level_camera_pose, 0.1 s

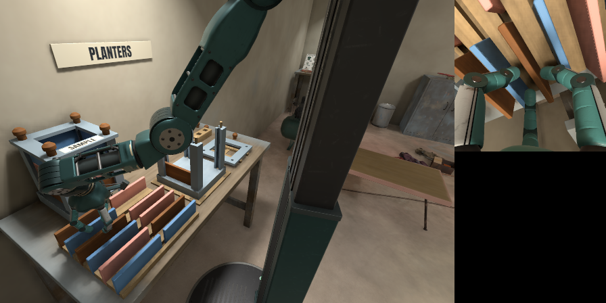R -356 539 456, 0 100 0, 1 0 -100, 34, tips 0 -26 153, 22 13 152, -22 13 152. Base. Camera 1398, 3 50 87, 100 -6 0
R411635364500600500501500400034t500500500i500500500m500500500 B500500500

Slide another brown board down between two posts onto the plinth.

R411638364500600500502500400035m500499500
